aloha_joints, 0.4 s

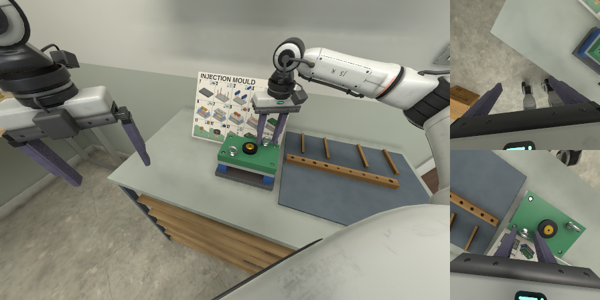R joints 95 61 -85 101 -86 98 -121, 458 -328 141, 0 0 -100, 33 95 0, 46. L joints 109 31 -88 98 108 -99 69, 436 115 223, 0 0 -100, 0 -100 0, 128. Torso joints 375. Base. Camera 145 -32 488, 65 -28 -70, -39 -92 0
[1.894, 0.541, -1.533, 1.713, 1.878, -1.730, 1.204, 1.00, 1.652, 1.067, -1.487, 1.756, -1.505, 1.712, -2.114, 0.36, 0.375, 0.000, 0.000, 0.000]

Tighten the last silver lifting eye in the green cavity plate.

[1.895, 0.541, -1.533, 1.713, 1.878, -1.730, 1.204, 1.00, 1.622, 1.071, -1.448, 1.763, -1.518, 1.720, -2.885, 0.05, 0.376, 0.000, 0.000, 0.000]
